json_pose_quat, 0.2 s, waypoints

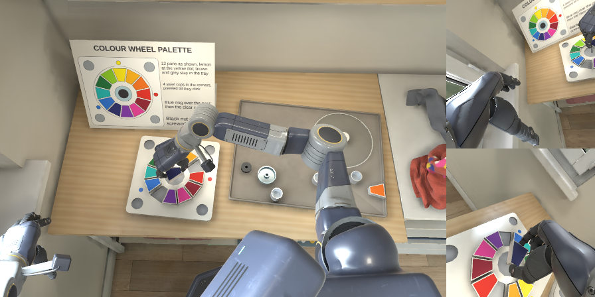R 472 56 859, 0 -1 -100, -4 100 -1, 25, tips 15 18 124, 15 73 125, 6 45 63, -10 43 56, -22 42 51. L 316 354 1052, 0 0 -100, -100 0 0, 96, tips 15 12 123, 21 -106 124, 4 -106 125, -13 -107 122, -28 -104 102. Base. Camera 70 39 1847, 39 -13 -91, -33 -95 0
{"right": {"position": [0.472, 0.056, 0.859], "rotation": [0.001, 0.019, -1.000, 0.005], "gripper": 0.025, "thumb": [0.015, 0.018, 0.124], "index": [0.015, 0.073, 0.125], "middle": [0.006, 0.045, 0.063], "ring": [-0.010, 0.043, 0.056], "little": [-0.022, 0.042, 0.051]}, "left": {"position": [0.316, 0.354, 1.052], "rotation": [0.002, 0.707, -0.707, 0.000], "gripper": 0.096, "thumb": [0.015, 0.012, 0.123], "index": [0.021, -0.106, 0.124], "middle": [0.004, -0.106, 0.125], "ring": [-0.013, -0.107, 0.122], "little": [-0.028, -0.104, 0.102]}, "base": [0.000, 0.000, 0.000]}

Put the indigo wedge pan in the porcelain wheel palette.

{"right": {"position": [0.463, 0.091, 0.859], "rotation": [0.000, 0.171, -0.985, 0.001], "gripper": 0.011, "thumb": [0.016, 0.034, 0.121], "index": [0.017, 0.058, 0.122], "ring": [-0.011, 0.044, 0.055]}, "left": {"position": [0.316, 0.354, 1.051], "rotation": [0.001, 0.707, -0.707, 0.000]}, "base": [0.000, 0.001, 0.001]}
